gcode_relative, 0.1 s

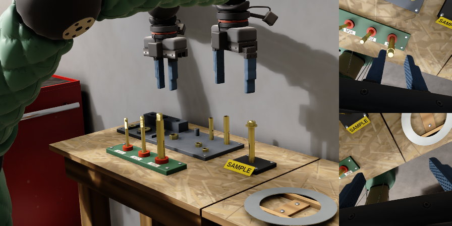R 619 -418 250, 0 0 -100, 0 -100 0, 110. L 581 -156 205, 0 0 -100, 36 -93 0, 32. Camera -20 -1440 506, 41 87 -26, 90 -44 -5

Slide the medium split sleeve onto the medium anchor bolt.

T1 G91 G1 X0.7 Y0.2 Z-0.3
T2 G91 G1 X21.9 Y3.4 Z-3.5 A0.0 B0.1 C-0.8 S32.0
